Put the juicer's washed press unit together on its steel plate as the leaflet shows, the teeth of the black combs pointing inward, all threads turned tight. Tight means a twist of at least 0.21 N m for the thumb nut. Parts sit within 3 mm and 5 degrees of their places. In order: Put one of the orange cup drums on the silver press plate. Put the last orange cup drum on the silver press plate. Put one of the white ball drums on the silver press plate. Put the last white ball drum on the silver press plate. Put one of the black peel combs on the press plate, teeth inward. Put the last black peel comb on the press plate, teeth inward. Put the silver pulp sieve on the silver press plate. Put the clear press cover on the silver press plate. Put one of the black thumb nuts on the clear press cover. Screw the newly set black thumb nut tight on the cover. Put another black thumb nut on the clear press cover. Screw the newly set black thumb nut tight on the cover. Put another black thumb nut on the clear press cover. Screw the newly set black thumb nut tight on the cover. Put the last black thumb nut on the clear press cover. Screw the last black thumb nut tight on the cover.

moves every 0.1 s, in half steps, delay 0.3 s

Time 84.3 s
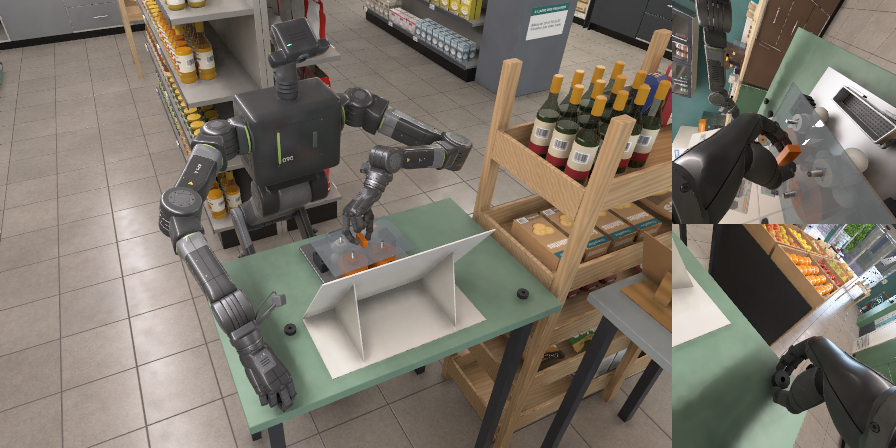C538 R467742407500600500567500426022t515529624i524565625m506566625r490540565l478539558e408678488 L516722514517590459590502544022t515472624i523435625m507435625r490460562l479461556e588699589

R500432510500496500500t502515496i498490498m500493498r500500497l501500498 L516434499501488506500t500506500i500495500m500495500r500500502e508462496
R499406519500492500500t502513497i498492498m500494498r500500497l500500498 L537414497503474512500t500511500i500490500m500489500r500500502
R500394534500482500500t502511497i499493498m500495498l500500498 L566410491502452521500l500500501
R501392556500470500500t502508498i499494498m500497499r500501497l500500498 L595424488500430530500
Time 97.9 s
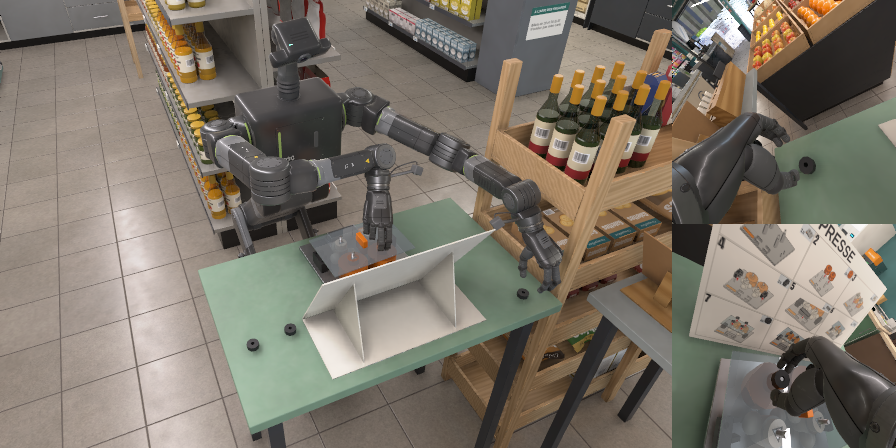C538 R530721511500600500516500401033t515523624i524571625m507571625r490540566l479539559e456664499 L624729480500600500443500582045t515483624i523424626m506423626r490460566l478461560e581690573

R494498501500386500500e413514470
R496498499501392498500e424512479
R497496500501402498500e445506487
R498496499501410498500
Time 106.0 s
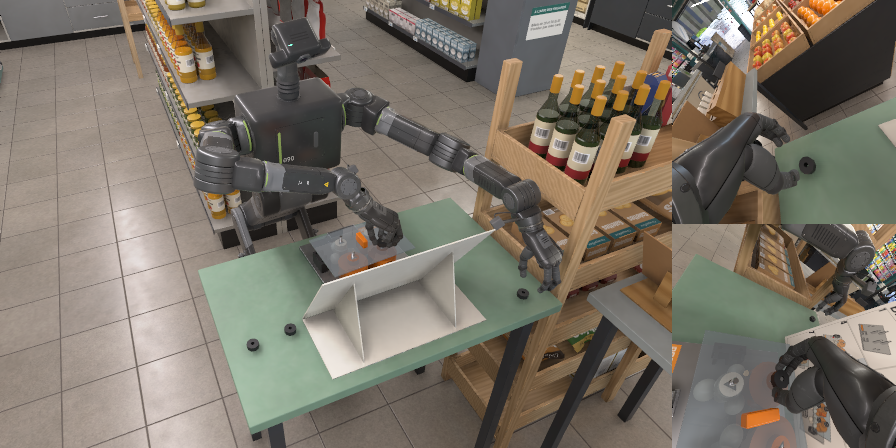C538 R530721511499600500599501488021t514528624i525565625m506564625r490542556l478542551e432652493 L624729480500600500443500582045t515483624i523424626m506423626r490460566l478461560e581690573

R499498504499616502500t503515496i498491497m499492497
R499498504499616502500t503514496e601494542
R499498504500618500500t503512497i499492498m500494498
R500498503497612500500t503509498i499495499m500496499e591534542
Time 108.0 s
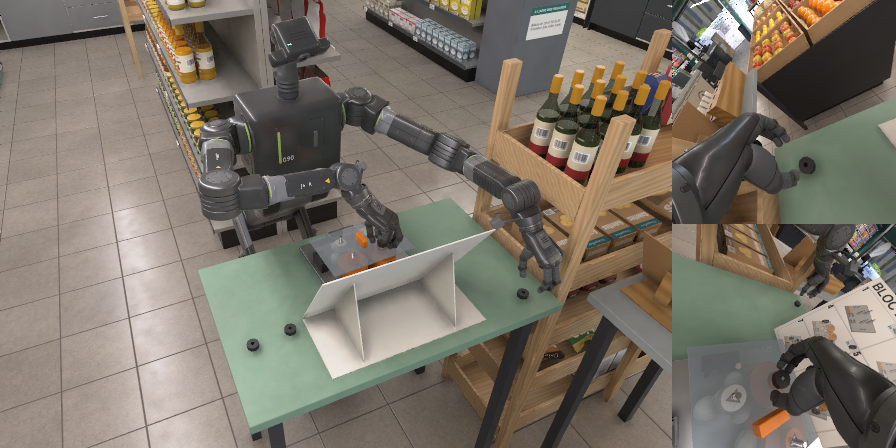C538 R530722511500600499599500484033t515522624i524571626m506571625r490540562l479539557e430668490 L624729480500600500443500582045t515483624i523424626m506423626r490460566l478461560e581690573

R497498500500406500500
R497500500500400500500
R499498502500392500500
R499498502500386500500t500505500i500494500m501495500
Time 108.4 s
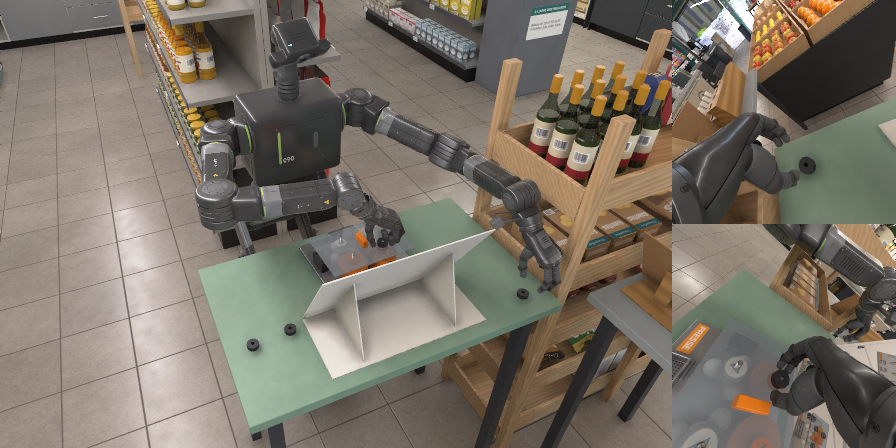C538 R530721510500600500590500543033t515522624i524571626m506571625r490540565l478539559e433677490 L624729480500600500443500582045t515483624i523424626m506423626r490460566l478461560e581690573

R499498502500384500500
R499498502500390500500t500505500i500494500m500495500e609480555
R499498502498408499500t500501500i500498500m500499500
R496496499498446499500t501508498i499494498m500496498r500500499l501500499
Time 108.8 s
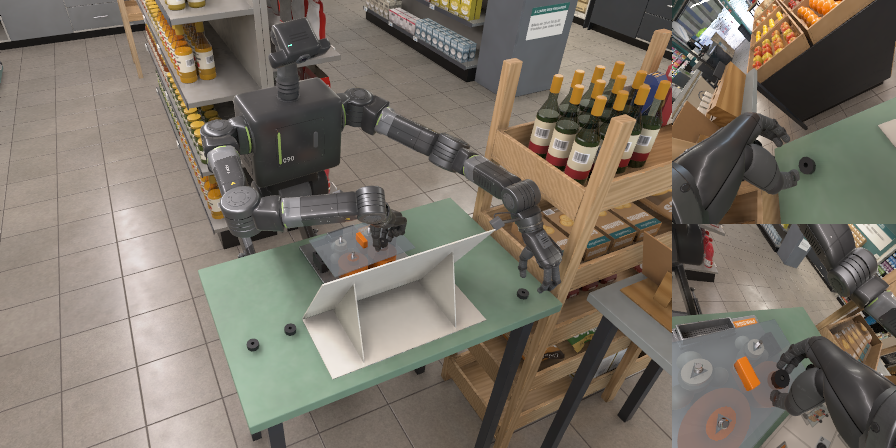C538 R530722510500600500537500593029t515525624i524568626m506569626r490540566l478539559e451682496 L624729480500600500443500582045t515483624i523424626m506423626r490460566l478461560e581690573

R494498498497500500500t502517495i498489497m500492497r500500497l501500497
R494498498497548500500t501516495i498490497m499493497e456502472
R494498498500586500500t501513496i499491497m499495498r500500497
R496498499500608500500t502513496m500494497r500500497l501500498e400508451
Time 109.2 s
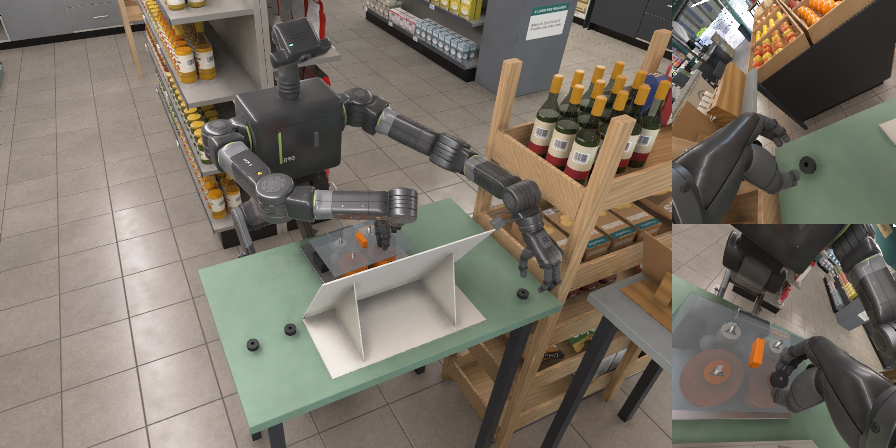C538 R530722511500600501485499599023t515527624i524566626m506565625r490540565l479539559e462679502 L624729481500600500443500582045t515483624i523424626m506423626r490460566l478461560e581690573

R496498499500616500500t503515496i498490497m500493497l501501498
R494498501498614499500t504517495i498489497m500491497r500500497l500501498e403480466
R496496502500608497500t504518494i498488496r500501497l500500498
R496496502500600497500l500500498
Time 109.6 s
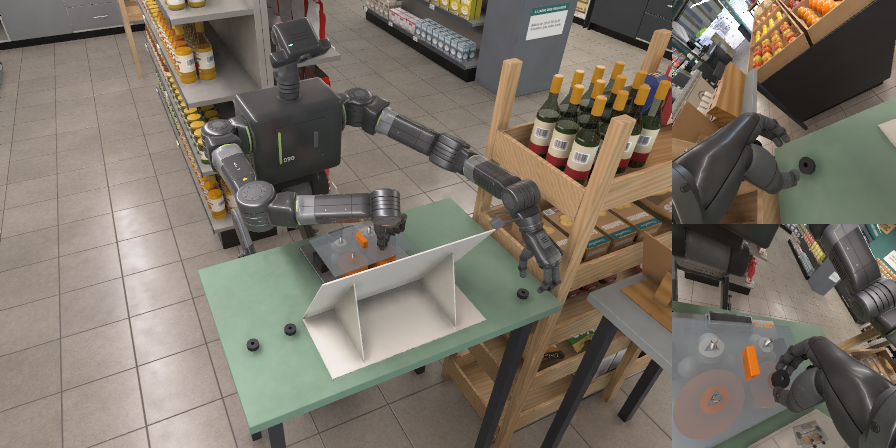C538 R530722510499600500544501590021t513529623i525566625m506565624r490540561l479539556e444680493 L624729480500600500443500582045t515483624i523424626m506423626r490460566l478461560e581690573

R496498502501592498500t504517495r500501498l500501498e458448494
R496496502501588498500i497489497m500492497r500501498l500501498
R496498502501586498500e495456504
R496498505500588497500t504516495m500493497r500501499l500501499e509502502
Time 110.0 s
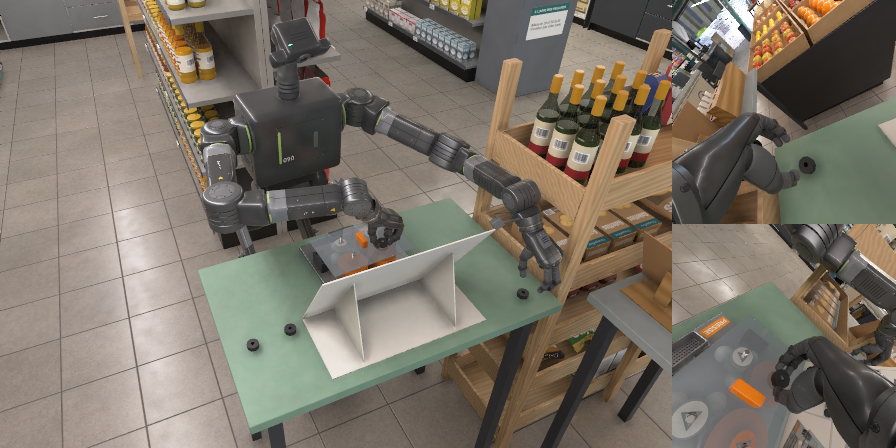C538 R530722510499600499592501539021t514529623i525565625m506565625r490540558l479540553e431672489 L624729480500600500443500582045t515483624i523424626m506423626r490460566l478461560e581690573

R496498505498592499500t504515496i498489497m500493498r500502499e528518503
R498498503500598500500
R498498503500608500500t504514496
R499498504498614499500i498490497m500494498e590484529
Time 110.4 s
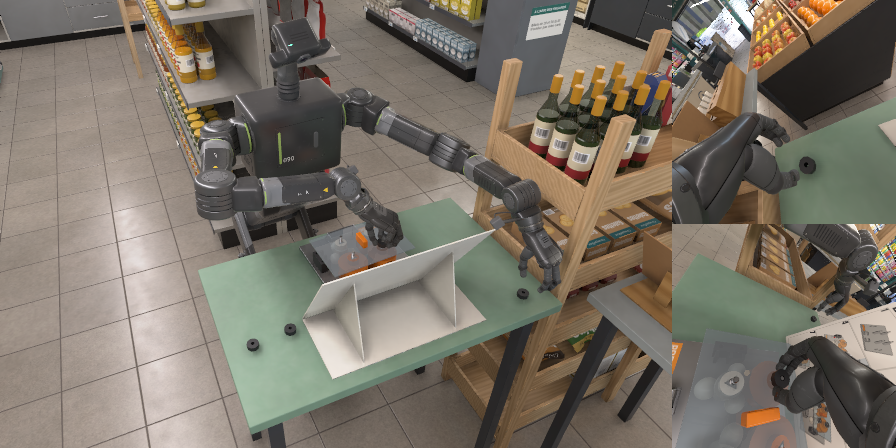C538 R530722511500600500598501479021t514529624i524566625m506565624r490541556l478542551e432669490 L624729481500600500443500582045t515483624i523424626m506423626r490460566l478461560e581690573

R499498504498616499500
R499498504500616500500t503514496m500495498e600494543
R500498503499616502500e601494552
R500498503499606502500t502507498i499495499m500497499
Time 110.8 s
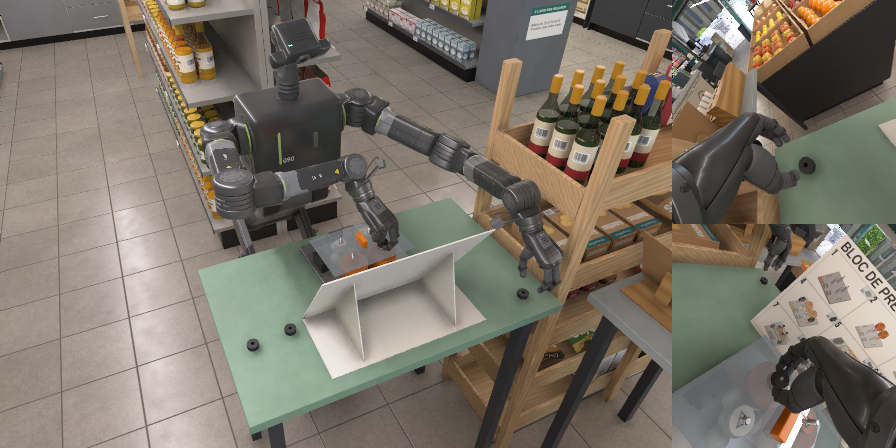C538 R530722511500600500557500418021t515528624i524565625m506565625r490543556l478542551e447667495 L624729480500600500443500582045t515483624i523424626m506423626r490460566l478461560e581690573

R500496503499586502500t501500500i500501500m500500501e566508541
R499498502500558500500t501499500m500501500
R498498503500528500500t501499500i500502500m500501500
Rt501498500i500502500m500502499
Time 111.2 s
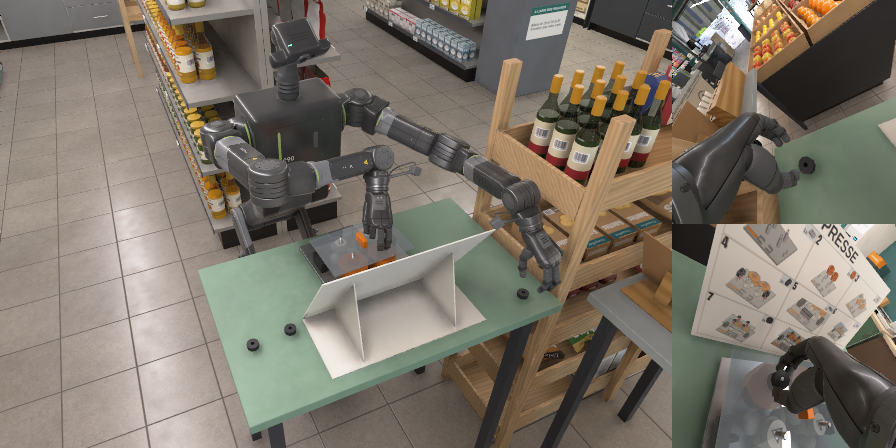C538 R530722511500600500485500401022t514528624i524565625m506565625r490543556l478542551e464667504 L624729481500600500443500582045t515483624i523424626m506423626r490460566l478461560e581690573

Rt501498500i500503500m500502500
Rt500497500i500503500m500503500
Rt500498500r500499502l500499501
Rm500502500r500499504l501498503
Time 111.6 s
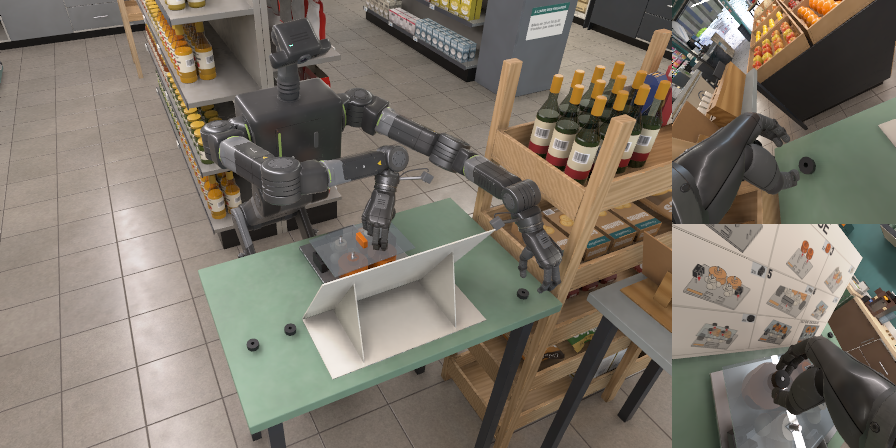C538 R530722511500600500467500406026t514526624i524568625m506567625r490543556l478542551e466668505 L624729480500600500443500582045t515483624i523424626m506423626r490460566l478461560e581690573

R497498500500494500500t500499500r500499503l501498506
R497498500500486500500m500501500r500499506l500500504
R497496500500470500500r500500504l500499502
R497496500501452498500r499500504l500500502
R496496499501428498500e448484469
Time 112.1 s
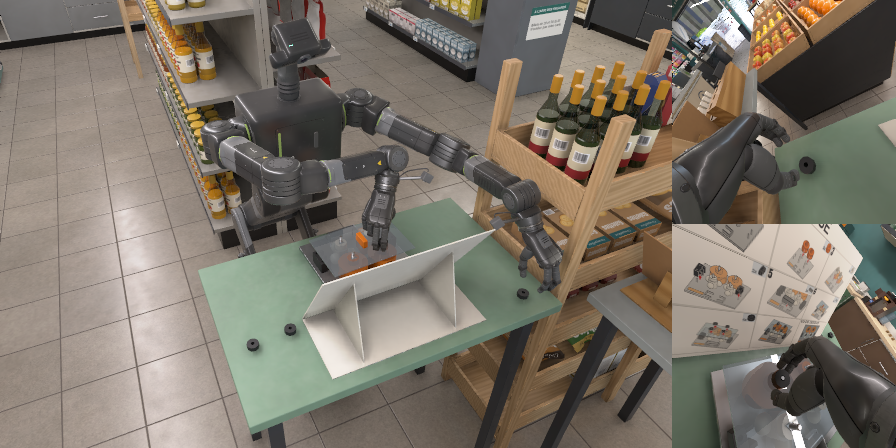C538 R530722511500600500470500405032t514523624i524571626m506570625r490542560l479540555e465668505 L624729480500600500443500582045t515483624i523424626m506423626r490460566l478461560e581690573

R496498499500402500500r500500502
R494498501500386500500l500500501e410488456
R496500502500380500500r500499501
R497498500501380498500r500499501e401512462
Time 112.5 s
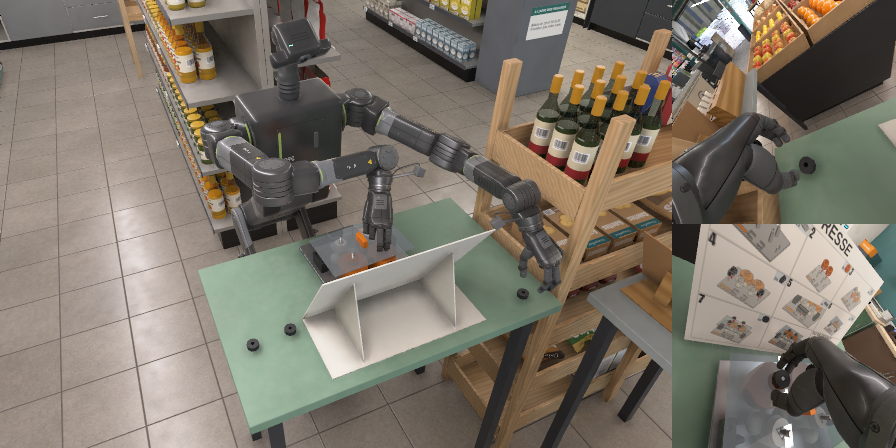C538 R530722511500600501500501400033t514523624i524571626m506571625r490541564l478540558e459666501 L624729480500600500443500582045t515483624i523424626m506423626r490460566l478461560e581690573

R497498500501382498500l501500501
R496496499501390498500e427506481
R497496500501404498500
R498496499502412497500l500499501
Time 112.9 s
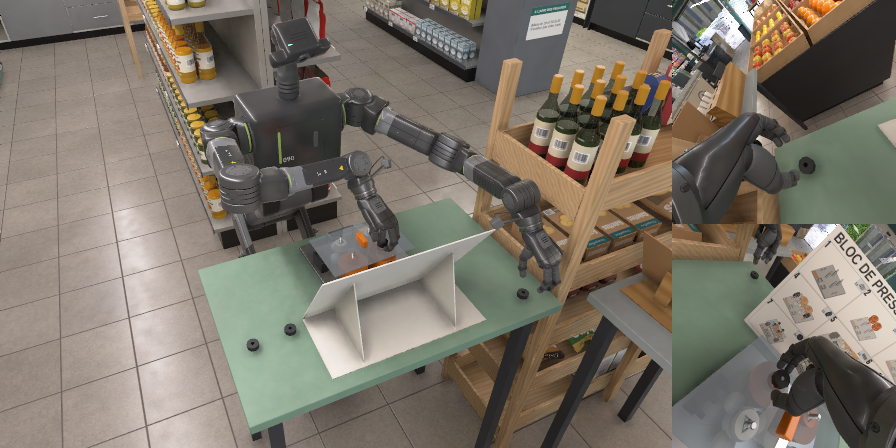C538 R530722511499600500579501439033t514523624i524571626m506571625r490540566l478540558e437666491 L624729480500600500443500582045t515483624i523424626m506423626r490460566l478461560e581690573

R500498500502416497500
R500498497501418498500
R498498499500418500500e522560501
R497498500500412500500
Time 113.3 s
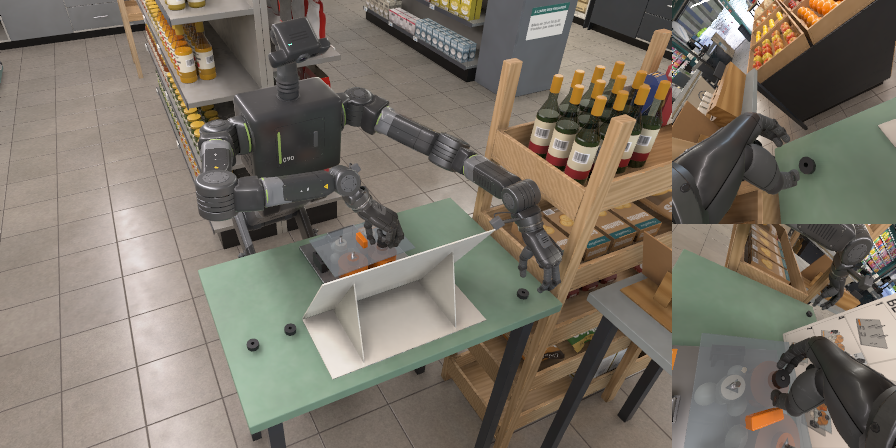C538 R529722511499600500600501502033t514523624i524571626m506571625r490540566l479539560e430670489 L624729481500600500443500582045t515483624i523424626m506423626r490460566l478461560e581690573

R497498500498402499500
R499498502500394497500
R499500502500386500500
R499500502500382500500t501503501i500495500m500496500
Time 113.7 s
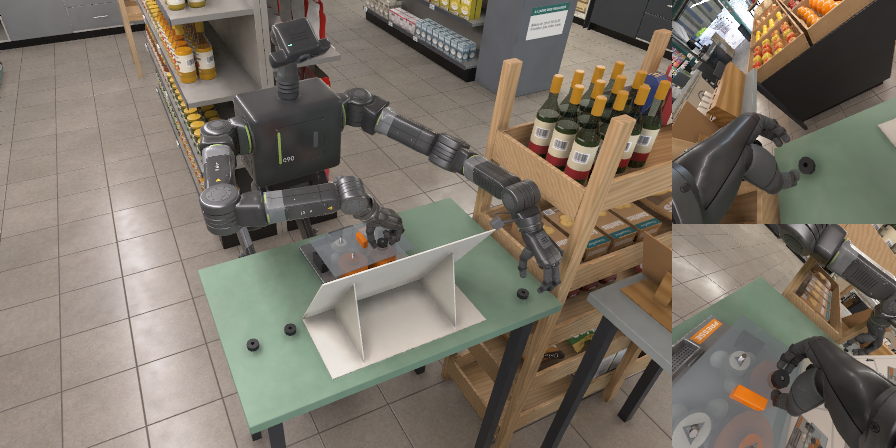C538 R530722510499600500582501557033t514523624i524571626m506571625r490540566l478539560e437680490 L624729480500600500443500582045t515483624i523424626m506423626r490460566l478461560e581690573

R499498502500378500500i500494500e621466559
R499496502500386500500t501504500i500494500m500495500e615444567
R498494499498406499500i500499500m500499500
R497494500497442500500t500510498i499495499m500497499r500500499l501500499
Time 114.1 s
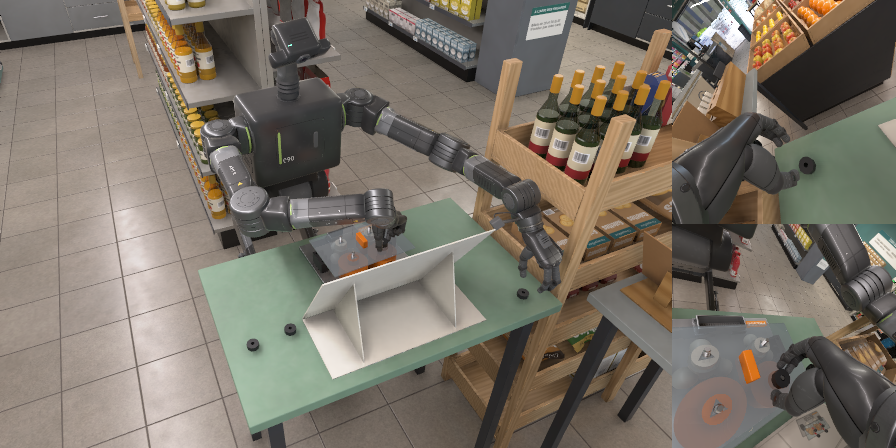C538 R530722510500600501518499598029t515524624i524568626m506569625r490540566l478539560e457681499 L624729480500600500443500582045t515483624i523424626m506423626r490460566l478461560e581690573

R496498499497496500500t501518495i498490497m500493497r500500497l501500497
R494498498497548500500t501521493i498488496m500491496e457500468
R494498498498588499500t501518494m500494497r500500497l501500497
R493498500498608499500t503518495i498487497m500492498r500500497l501500497
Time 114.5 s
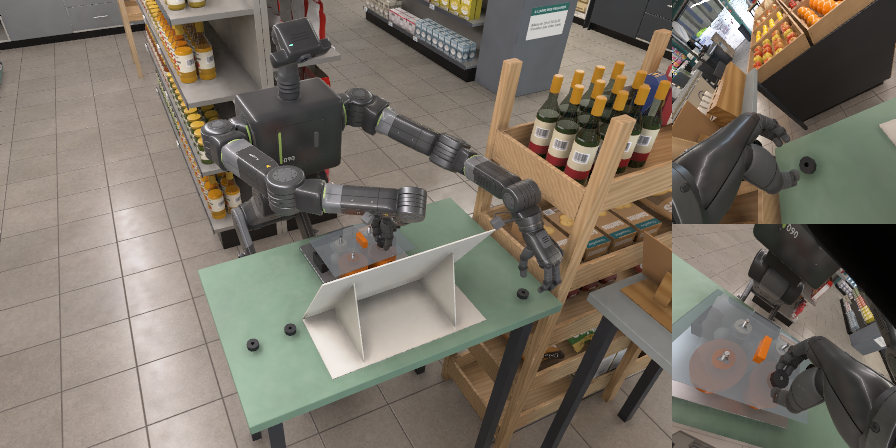C538 R530722511500600501465499593024t516527624i524566626m506566625r490540566l479539560e469676507 L624729481500600500443500582045t515483624i523424626m506423626r490460566l478461560e581690573

R494498501500618500500t505519494i498487496
R494498501500618500500t505518495r500500497l500500498
R494498501500614500500t505516496i499490497m499494498r500500497l500500498e402478468
R494498501500608497500t505513497i499492498m500495499l500500498
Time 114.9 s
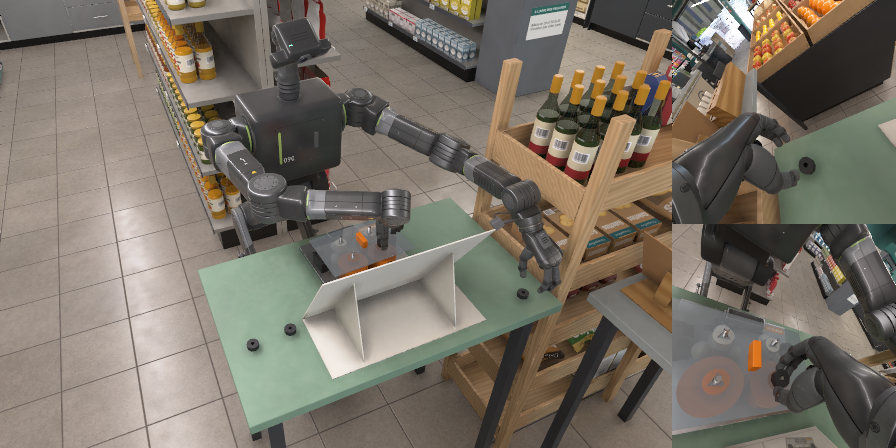C538 R530722510500600499523501597020t513529624i524565626m506564624r490540561l479539556e449677495 L624729480500600500443500582045t515483624i523424626m506423626r490460566l478461560e581690573

R496498502500598497500t504511497i499493498m500496499r500501498l500501498
R495498504501588498500t504509498m500497499e464440498
R495498504501582498500t504508498i499494498r499501499
R496498505500580500500t504507499m500497499r499501499l500501499
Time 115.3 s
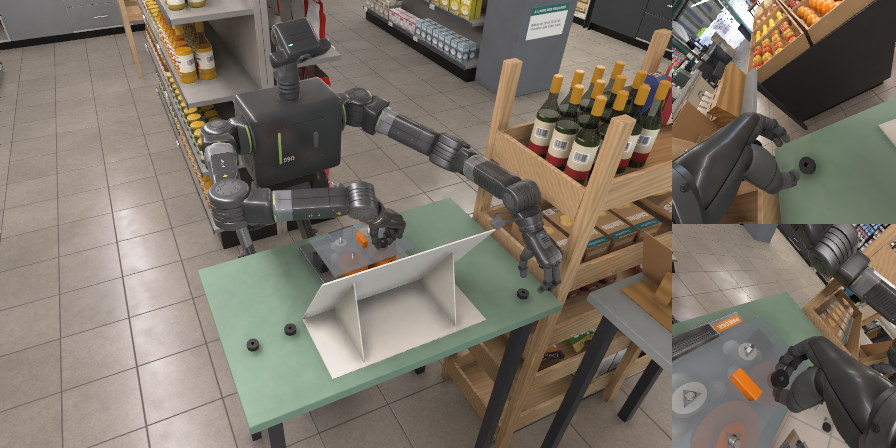C538 R530722510500600500585501553021t514529624i524565626m506564625r491540558l479539553e433671490 L624729480500600500443500582045t515483624i523424626m506423626r490460566l478461560e581690573

R496498505500578500500e508464509
R496500505500582500500t504508498i498493498r500501499l500501499e520508503
R496500505500594500500r500501499l500501499e538524503
R498498506498606499500
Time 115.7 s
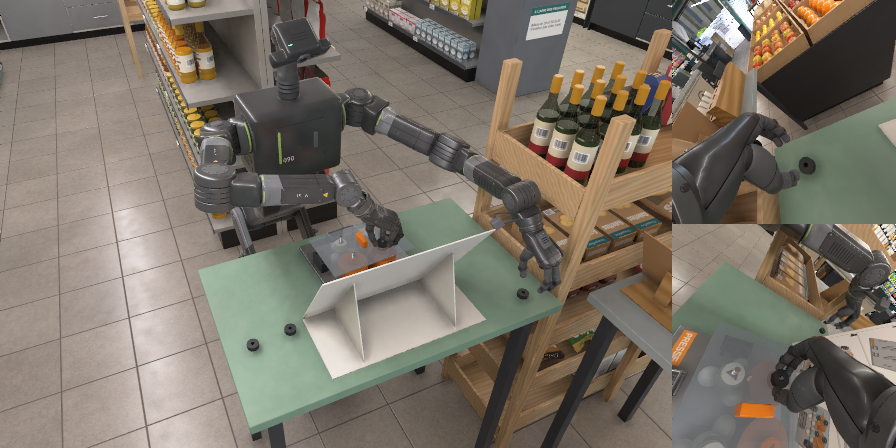C538 R530722510500600500600500506021t514528624i524566626m506565625r490541557l479540552e430661491 L624729480500600500443500582045t515483624i523424626m506423626r490460566l478461560e581690573

R499498504498614499500t503509498i499492498r500501499
R499498504497618500500t503511497i499491497m500496498
R500498503499618502500t503512497m500495498e604492544
R502498504497612500500i499491498
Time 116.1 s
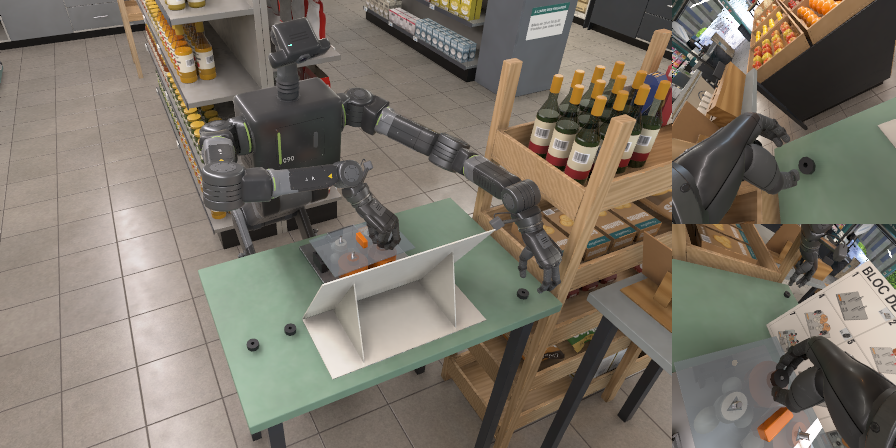C538 R529722511500600501578501438022t515528624i524566626m506564625r490542556l478542551e441661493 L624729480500600500443500582045t515483624i523424626m506423626r490460566l478461560e581690573

R500496503498594499500t504514497i499491498e576524536
R500496503498568499500t504515496
R500498503500536500500t505513496e529524514
Rt504511497i498493498
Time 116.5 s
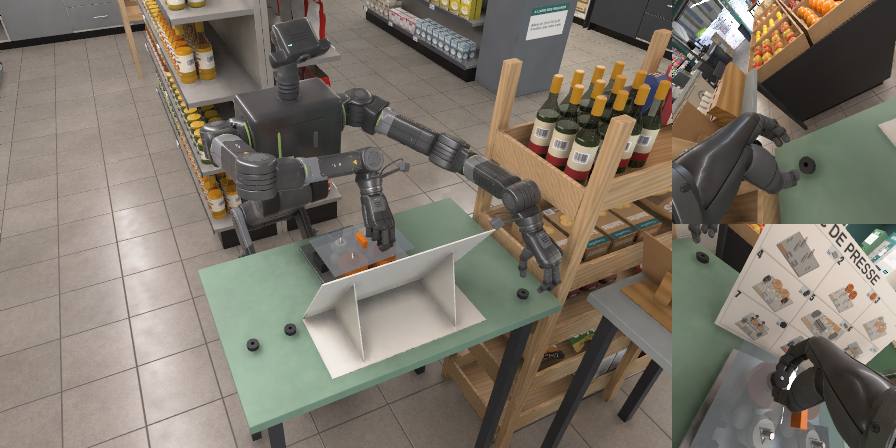C538 R530722511500600501520501402021t514528624i524565625m506564624r490543556l478542551e455660499 L624729481500600500443500582045t515483624i523424626m506423626r490460566l478461560e581690573

Rt504510498m500496499
R500498503498500499500i499492498
hold
Rt504509498i499493498m500497499
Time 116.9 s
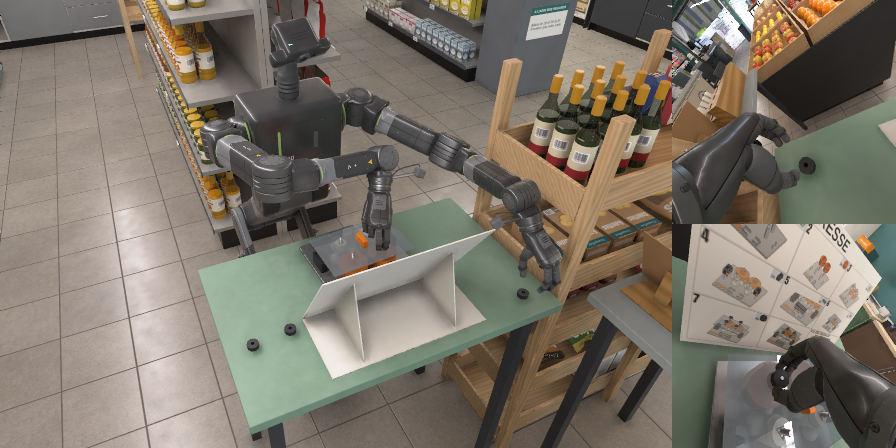C538 R530722511500600501489501401021t515528624i524565626m506564624r490543556l478542551e461665503 L624729480500600500443500582045t515483624i523424626m506423626r490460566l478461560e581690573

Rt502504499i499497499m500498499
Rt500499500i499500500m500501500
Rt500499500i500501500
Rt500498500i500502500m500502500
R499498502t500498500i500502500m500502500
Rt500496500i500504500m500504500
Rt501496500m500505500r500500503l500499504
Rr500499503l500499503
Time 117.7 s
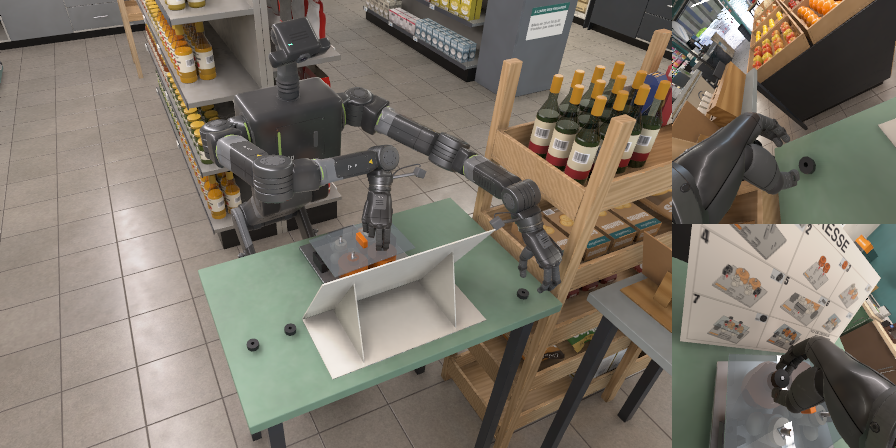C538 R530722511500600500489500401026t514526624i524568626m506567625r490543556l478542551e462665503 L624729480500600500443500582045t515483624i523424626m506423626r490460566l478461560e581690573

Rm500501501r500498507l501498506
Rr500499504l500500503
R497498500500486500500r500500504l500501503
R497498500500468500500r500500502l500500502
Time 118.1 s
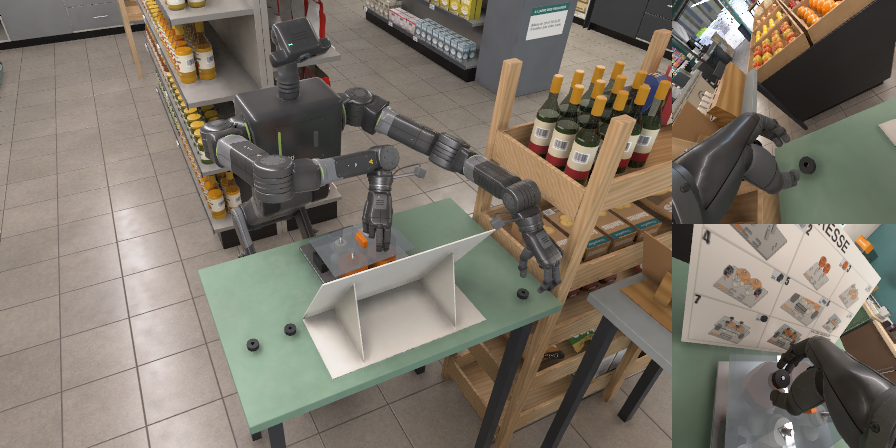C538 R530722511500600500489500401034t515522624i524571626m506572625r490541560l478540554e462665503 L624729480500600500443500582045t515483624i523424626m506423626r490460566l478461560e581690573

R496496499500444500500r500500502
R496496499500426500500t500501500i500497500m500498500r500499503l501498502
R496498499500424500500t500505500i500493500m500494500l501499502
R496498502498436499500e446496475
